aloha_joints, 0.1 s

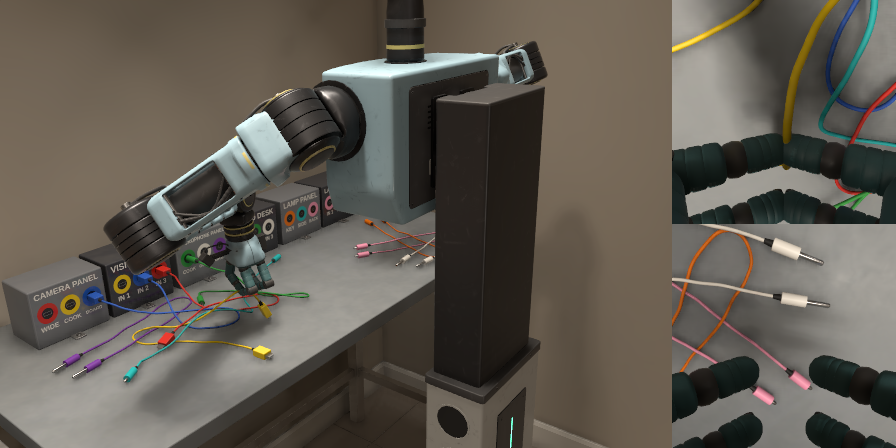R joints 28 95 -51 127 80 -69 -69, 331 -369 140, 0 0 -100, -26 97 0, 24, tips 19 -20 109, 19 20 109, -19 20 109, -19 -20 109. L joints 49 41 -78 114 58 -83 -125, 364 97 69, -2 -9 -100, 96 -27 0, 0, tips 19 5 107, 19 -5 107, -19 -4 108, -19 5 108. Torso joints 834. Base. Camera -559 895 641, 62 -71 -33, -77 -64 -4
[0.848, 0.719, -1.360, 1.992, 1.020, -1.448, -2.189, 0.00, 0.019, 0.005, 0.107, 0.019, -0.005, 0.107, -0.019, -0.004, 0.108, -0.019, 0.005, 0.108, 0.490, 1.664, -0.886, 2.224, 1.391, -1.208, -1.205, 0.21, 0.019, -0.020, 0.109, 0.019, 0.020, 0.109, -0.019, 0.020, 0.109, -0.019, -0.020, 0.109, 0.834, 0.000, 0.000, 0.000]

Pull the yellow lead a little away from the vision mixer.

[0.815, 0.765, -1.411, 1.950, 0.997, -1.365, -2.374, 0.00, 0.019, -0.009, 0.094, 0.019, 0.016, 0.085, -0.019, 0.017, 0.083, -0.019, -0.017, 0.083, 0.490, 1.662, -0.886, 2.223, 1.390, -1.209, -1.205, 0.22, 0.019, -0.020, 0.109, 0.019, 0.020, 0.109, -0.019, 0.020, 0.109, -0.019, -0.020, 0.109, 0.834, 0.000, 0.000, 0.000]
